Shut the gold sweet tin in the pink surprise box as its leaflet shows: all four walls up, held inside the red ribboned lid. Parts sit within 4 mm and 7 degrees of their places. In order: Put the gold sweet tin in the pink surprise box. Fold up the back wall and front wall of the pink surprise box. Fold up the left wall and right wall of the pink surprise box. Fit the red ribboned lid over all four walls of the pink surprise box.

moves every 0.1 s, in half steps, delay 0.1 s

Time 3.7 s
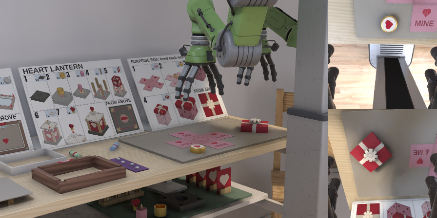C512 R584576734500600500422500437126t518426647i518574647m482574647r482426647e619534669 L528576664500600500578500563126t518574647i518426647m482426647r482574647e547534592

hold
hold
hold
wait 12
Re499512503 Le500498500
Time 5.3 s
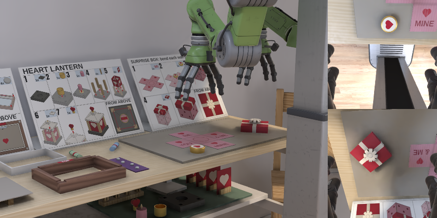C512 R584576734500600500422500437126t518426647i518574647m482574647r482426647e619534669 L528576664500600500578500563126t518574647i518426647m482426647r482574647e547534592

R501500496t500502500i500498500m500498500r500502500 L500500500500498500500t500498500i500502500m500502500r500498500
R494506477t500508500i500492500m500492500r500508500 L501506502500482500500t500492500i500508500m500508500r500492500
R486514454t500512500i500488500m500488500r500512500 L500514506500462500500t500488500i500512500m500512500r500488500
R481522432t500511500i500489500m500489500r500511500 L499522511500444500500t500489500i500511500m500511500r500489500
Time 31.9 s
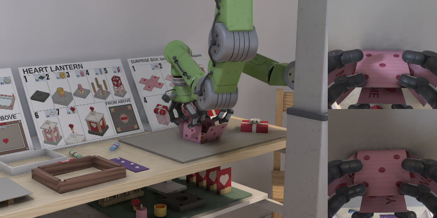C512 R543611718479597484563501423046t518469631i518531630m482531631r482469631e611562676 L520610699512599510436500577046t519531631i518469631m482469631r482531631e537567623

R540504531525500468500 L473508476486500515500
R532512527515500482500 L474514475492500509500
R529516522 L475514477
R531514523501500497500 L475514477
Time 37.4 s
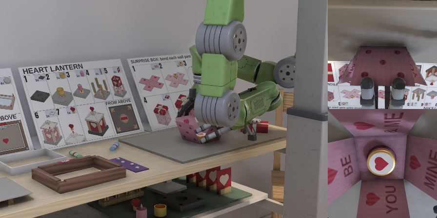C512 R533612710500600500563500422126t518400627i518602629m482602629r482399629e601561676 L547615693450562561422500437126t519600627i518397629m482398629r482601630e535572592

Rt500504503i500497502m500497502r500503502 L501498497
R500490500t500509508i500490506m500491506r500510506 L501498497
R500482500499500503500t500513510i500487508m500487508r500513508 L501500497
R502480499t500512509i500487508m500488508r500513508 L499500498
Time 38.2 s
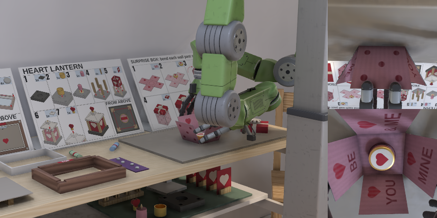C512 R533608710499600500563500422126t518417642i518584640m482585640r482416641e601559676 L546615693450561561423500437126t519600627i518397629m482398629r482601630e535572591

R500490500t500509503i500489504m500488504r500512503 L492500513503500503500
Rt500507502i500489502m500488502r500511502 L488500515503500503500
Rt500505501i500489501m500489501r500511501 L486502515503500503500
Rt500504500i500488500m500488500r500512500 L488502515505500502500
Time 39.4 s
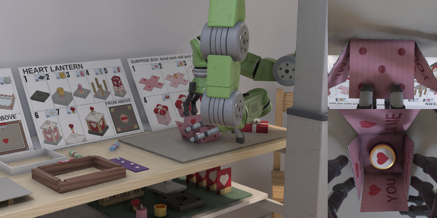C512 R533607710499600499563500422084t518447647i518547647m482547647r482453647e601559677 L539617703446554565423500437126t519600627i518397629m482398629r482601629e538573594

Rt500499500i500494500m500494500r500506500 L499500503
Rt500501500i500489499m500489499r500511499
Rt500504500i500486499m500486499r500514499
Rt500505500
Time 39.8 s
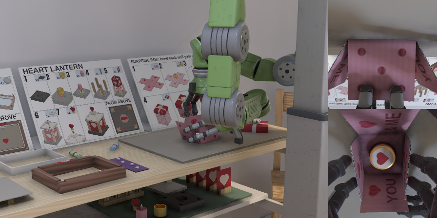C512 R533607710499600499563500422075t518450647i518541646m482542646r482458647e601559676 L538617704446553565423500437126t519600627i518397629m482398629r482601630e538573594

Ri500507501m500507501r500493501
Rm500510501r500489501 Lt500497503i500503502m500503502r500497502
Lt500491507i500509505m500509505r500491505
Rr500496500 Lt500487511i500513508m500513509r500487509
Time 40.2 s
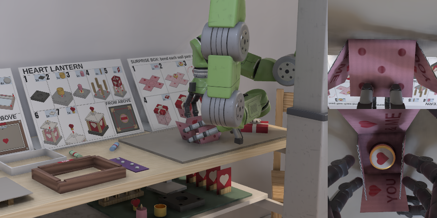C512 R533607710499600499563500422068t518455647i518540647m482540647r482460647e601559676 L538617704446553565423500437126t519600628i518398629m482399629r482601630e538573594

Lt500488510i500512508m500513509r500487509
Lt500490508i500512508m500512508r500489508
Lt500489508i500511508m500510507r500489507
Lt500488507i500514508m500513507r500487507
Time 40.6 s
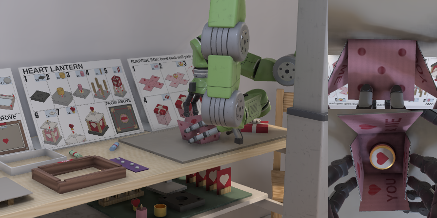C512 R533607710499600499563500422072t518455647i518544647m482544647r482456647e601559676 L538617704446553565423500437126t519586640i518412638m482413639r482587639e538573594

Lt500490505i500513506m500513506r500486505
Lt500491502i500514504m500514504r500487503
Lt500494501i500510502m500510502r500491502
Lt500496500i500511501m500511501r500490501
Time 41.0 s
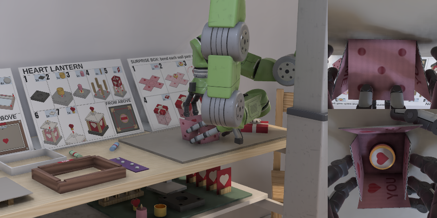C512 R533607710499600499563500422072t518455647i518544647m482544647r482456647e601559676 L538617704446553565423500437126t519573647i518427646m482427646r482571646e538573594

Lt500497500i500512500m500512500r500487500
Lt500496500i500511500m500512500r500488500
Lt500491500i500511500m500511500r500489500
Lt500490500i500512500m500512500r500489500
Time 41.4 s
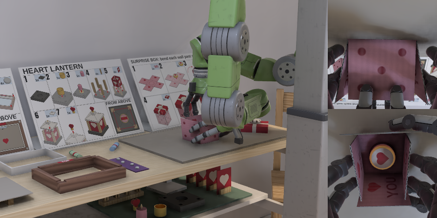C512 R533607710499600499563500422072t518455647i518544647m482544647r482456647e601559676 L538617704446553565423500437112t519568647i518440647m482440647r482560647e538573594

Lt500490500i500505500m500505500r500495500
Lt500491500i500499500m500505500r500499500
Lt500491500m500499500r500500501
Lt500498500i500502500m500502500r500498500
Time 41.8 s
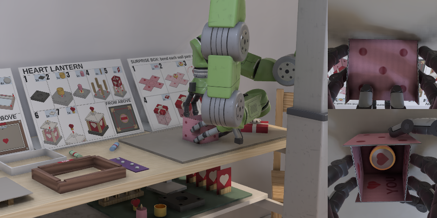C512 R533607710499600499563500422073t518455647i518544647m482544647r482456647e601559676 L538617704446553565423500437091t519555647i518448647m482449647r482553646e538573594

Lt500501500i500509500m500508500r500491500
Lt500498501i500515500m500516500r500486500
Lt500494501i500516500m500517500r500484500
Li500513500m500514500
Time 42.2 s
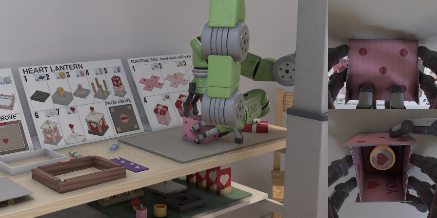C512 R533607710499600499563500422073t518455647i518544647m482544647r482456647e601559676 L538617704446553565423500437088t519554647i518449647m482450647r482552647e538573594

Lt500493500r500483500
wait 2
R503474503496502495500t500495500i500506500m500506500r500494500
R512448511490506491500t500489500i500512500m500512500r500489500
R531438523490516491500t500484500i500517500m500517500r500484500
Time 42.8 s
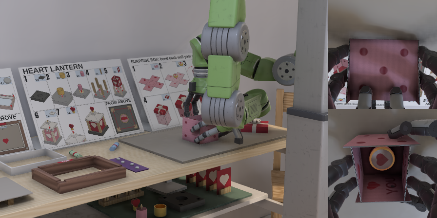C512 R533605710501600498563498422074t518455647i518545647m482545647r482455647e600558677 L538617704446553565423500437087t519553647i518450647m482451647r482553647e538573594

R555446536495526491500t500481499i500518499m500518499r500482499e514452510 Le500502500
R575464546501532496500i500515499m500515499r500485499e537462498 Le501502502
R588484552506538500500t500491499e549486489
R590502554510540503500m500504500e550506485
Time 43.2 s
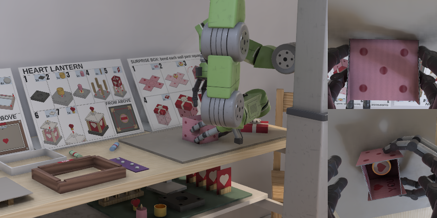C512 R543594718504600494549493413115t518434647i518565647m482565646r482435647e602549679 L538617704446553565423500437087t519553647i518450647m482451647r482553647e538573594

R588514554507540502500t500499500e544518485 Le500500500
R586522555506540500500
R584526554504540501500
R584530554504538501500
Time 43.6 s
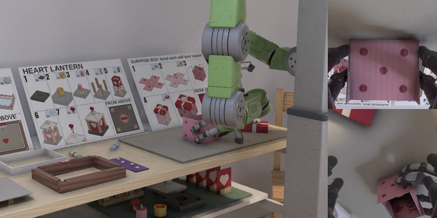C512 R560596728501600498525498403122t518431646i518569646m482569646r482431646e612552676 L538617704446553565423500437087t519553647i518450647m482451647r482553647e538573594

R583534552504538499500
R575532546502534499500
R564528539502530499500
R551524531502524499500
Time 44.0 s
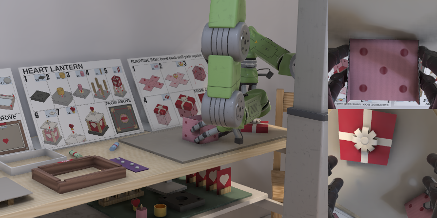C512 R579603741500600499494499400122t518431646i518569646m482569646r482431646e615556675 L538617704446553565423500437087t519553647i518450647m482451647r482553647e538573594

R538518525501518497500
R521508512501510497500
hold
hold
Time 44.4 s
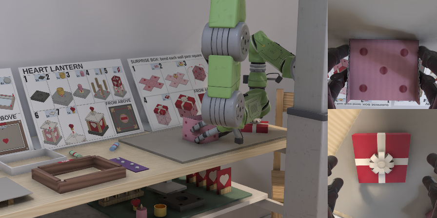C512 R587607747500600500480500402122t518431646i518569646m482569646r482431646e616558677 L538617704446553565423500437087t519553647i518450647m482451647r482553647e538573594

hold
hold
R500516500501500502500
R498534501501502502500
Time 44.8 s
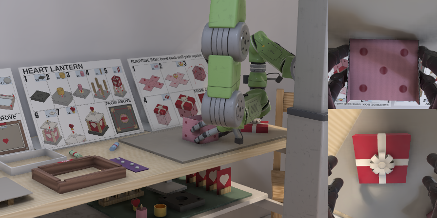C512 R587607746501600500480500402122t518431646i518569646m482569646r482431646e616558676 L538617704446553565423500437087t519553647i518450647m482451647r482553647e538573594

R497544499
R499546498
R501538497
R501528497
